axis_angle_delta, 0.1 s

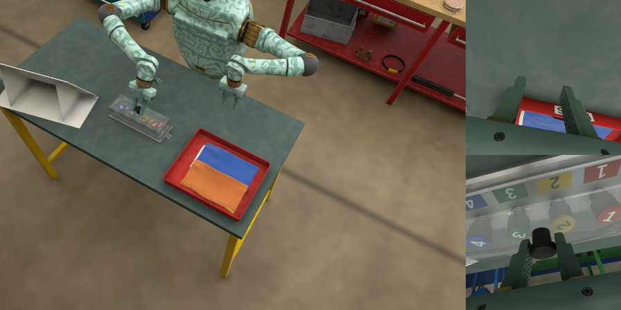R 611 -56 943, 51 -1 -86, 2 100 0, 29. L 397 281 978, 15 -1 -99, 0 100 -1, 44. Base. Camera 1376 665 2271, -49 -16 -85, -45 89 9

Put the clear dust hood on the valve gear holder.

right position: 0.0 0.0 -0.7; rotation: 0.21 0.96 0.17 0.1; gripper: 2.3
left position: 0.1 0.0 0.0
base: 0.0 0.0 0.0
